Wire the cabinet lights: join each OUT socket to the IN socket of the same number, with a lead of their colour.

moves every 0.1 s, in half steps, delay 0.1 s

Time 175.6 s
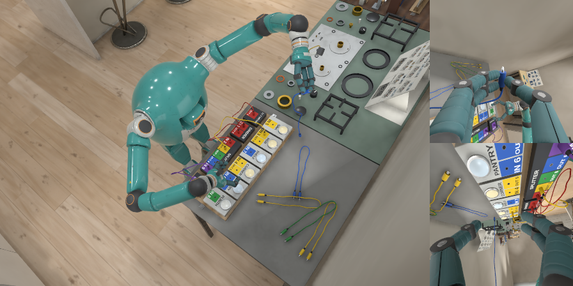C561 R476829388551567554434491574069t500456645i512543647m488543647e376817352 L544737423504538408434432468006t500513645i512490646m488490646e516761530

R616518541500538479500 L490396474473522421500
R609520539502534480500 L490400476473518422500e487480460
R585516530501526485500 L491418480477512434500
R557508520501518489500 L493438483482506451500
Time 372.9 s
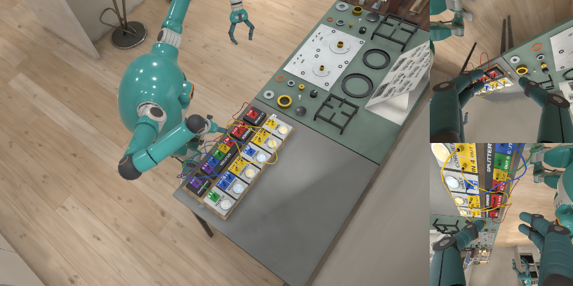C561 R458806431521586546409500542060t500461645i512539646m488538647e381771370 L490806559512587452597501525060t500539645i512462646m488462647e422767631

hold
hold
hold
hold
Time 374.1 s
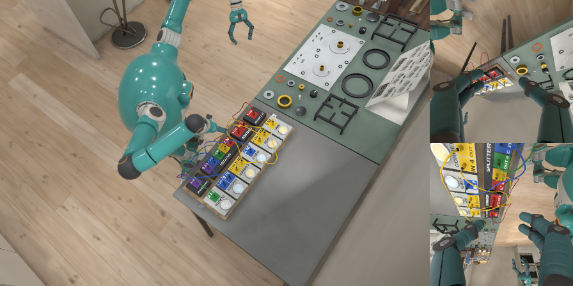C561 R458806431521586546409500542060t500461645i512539646m488538647e381771370 L490806559512587452597501525060t500539645i512462646m488462647e422767631

done
